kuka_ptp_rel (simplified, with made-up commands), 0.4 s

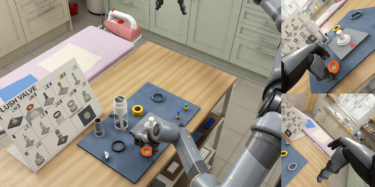R joints 61 72 -27 97 -109 89 -148, 585 -231 1302, 0 0 -100, 100 0 0, 96, tips 17 -13 122, 29 106 123, 6 107 125, -18 107 121. L joints 9 60 -47 119 19 -48 46, 487 192 906, 0 0 -100, -94 33 0, 62, tips 17 -8 124, 27 -86 125, 6 -86 124, -13 -40 67. Torso joints 786. Base. Camera 143 916 1940, 34 -65 -68, -89 -45 0

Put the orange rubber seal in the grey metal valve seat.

R: PTP_REL {A1 -0.02, A2 0.04, A3 0.03, A4 0.06, A5 0.03, A6 0.01, A7 0.03}
L: PTP_REL {A1 -0.59, A2 -2.98, A3 -1.51, A4 -4.42, A5 -2.49, A6 2.79, A7 -0.81}
L: GRIP(62.1)
